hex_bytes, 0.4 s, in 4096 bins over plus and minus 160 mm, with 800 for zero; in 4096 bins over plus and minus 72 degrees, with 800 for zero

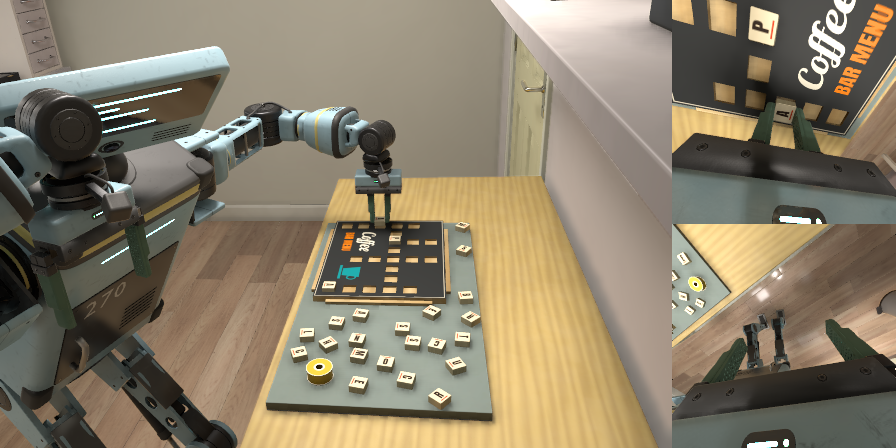R -306 370 618, 0 100 0, -47 0 -88, 110. L 64 649 1361, -1 100 1, -99 -1 14, 26. Base. Camera 1505, -3 44 90, 100 7 0

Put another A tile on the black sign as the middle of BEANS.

8008008008008008000007FE7FD862800800800FFF800800800
